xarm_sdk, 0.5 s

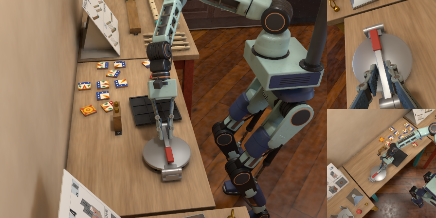R 503 310 71, 1 59 -80, 100 0 1, 19. Base. Camera 649 1265 914, -12 -79 -61, -99 14 0
arm.set_servo_cartesian([502.8, 310.4, 71.2, 179.6, -36.4, 90.1])
arm.set_gripper_position(115)
base.move(0.0, 0.0, 0.0)

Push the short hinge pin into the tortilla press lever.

arm.set_servo_cartesian([503.4, 308.0, 86.2, 179.2, -36.2, 90.1])
arm.set_gripper_position(206)
base.move(0.0, 0.1, 0.0)
